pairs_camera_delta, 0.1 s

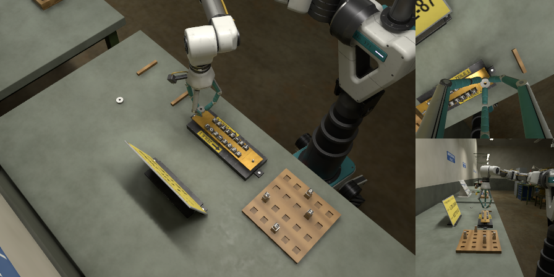R -22 -95 1237, 0 52 86, 29 -82 50, 20, tips 0 -15 199, 15 9 199, -15 9 199. Base. Camera 1090, 0 -52 -85

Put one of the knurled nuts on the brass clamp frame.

position x=+1 y=+7 z=+10 rotation rx=-0.2 ry=+0.1 rz=+0.0 grip=-15 thumb thumb_x=+0 thumb_y=+7 thumb_z=-2 index index_x=-9 index_y=-5 index_z=-3 middle middle_x=+11 middle_y=-6 middle_z=-4 | base forward=+0 left=+0 turn_left=+0.0
